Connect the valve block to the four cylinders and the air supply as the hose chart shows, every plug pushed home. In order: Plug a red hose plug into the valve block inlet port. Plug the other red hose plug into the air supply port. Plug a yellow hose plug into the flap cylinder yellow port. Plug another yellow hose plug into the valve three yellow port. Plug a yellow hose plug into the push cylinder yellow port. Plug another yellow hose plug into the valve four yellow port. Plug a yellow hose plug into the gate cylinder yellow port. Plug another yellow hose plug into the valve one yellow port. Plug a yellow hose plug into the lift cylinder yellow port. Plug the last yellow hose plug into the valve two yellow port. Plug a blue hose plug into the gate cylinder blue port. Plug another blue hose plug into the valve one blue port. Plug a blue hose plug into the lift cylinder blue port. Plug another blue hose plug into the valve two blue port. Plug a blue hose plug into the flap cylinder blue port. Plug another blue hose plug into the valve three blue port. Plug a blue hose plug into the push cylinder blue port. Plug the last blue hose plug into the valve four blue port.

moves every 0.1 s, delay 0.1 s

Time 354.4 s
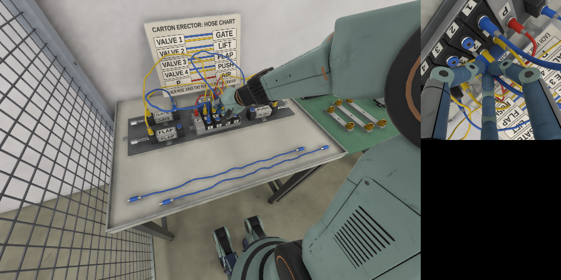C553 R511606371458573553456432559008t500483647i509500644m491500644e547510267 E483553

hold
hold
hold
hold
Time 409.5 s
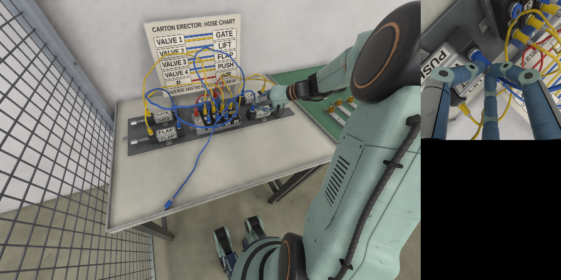C553 R553613385441567545452426547006t500483647i507502645m493504644e561521292 E483553

R504496497i509508503m491506503
R508494494i505504502m496502502
R512491491i500500501m501500500
R517485486i498498500
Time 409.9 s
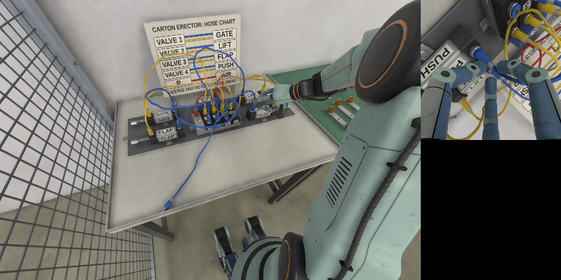C553 R556611383441567545452426547018t500484647i515510647m485509647e562520290 E483553

R523478483i498498499
R527469480
R529461477
R530456476
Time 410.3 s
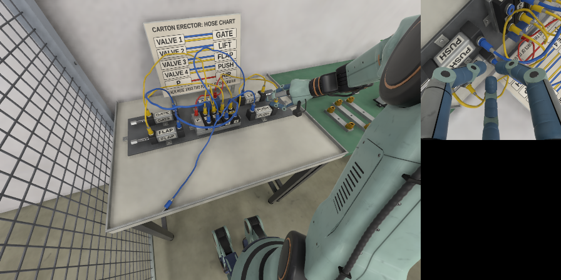C553 R566600375441567545452426547015t500484647i513508647m487508647e562517284 E483553

R531453476
R530453476499500500500
R525458475498501501500
R509471473493502502500
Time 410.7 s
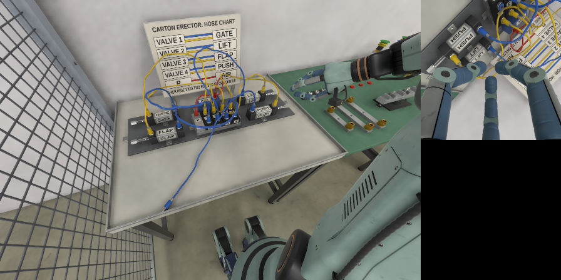C553 R580580365441567545452426548015t500484647i513508646m487508647e561513275 E483553

R492485471488503503500
R473500469482505505500
R460511468477507506500
R452517466475507505500
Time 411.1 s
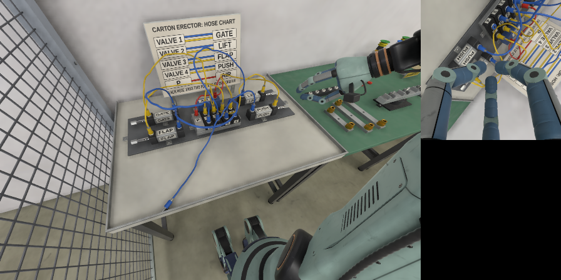C553 R573575351440572534460436565015t500484647i513508646m487508647e556510267 E483553

R451517466475508504500
R449516465474509504500
R449515466474509502500
R448514466474509501500
